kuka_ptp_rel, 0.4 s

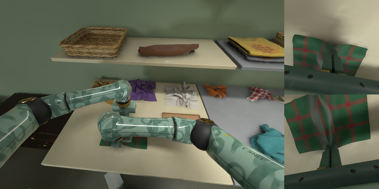R joints 61 -9 -89 89 85 -117 133, 335 124 879, 17 1 -99, 2 -100 0, 3. L joints 66 30 -80 93 97 -104 -85, 466 128 878, 1 -1 -100, 1 -100 1, 3. Torso joints 371. Base. Head 6 46. Camera 135 8 1409, 69 7 -72, 10 -99 0

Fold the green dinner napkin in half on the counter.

R: PTP_REL {A1 0.50, A2 -0.07, A3 0.13, A4 0.50, A5 0.91, A6 -0.68, A7 0.75}
L: PTP_REL {A1 0.62, A2 0.07, A3 -0.18, A4 0.52, A5 0.80, A6 -0.77, A7 0.81}
L: GRIP(0.0)
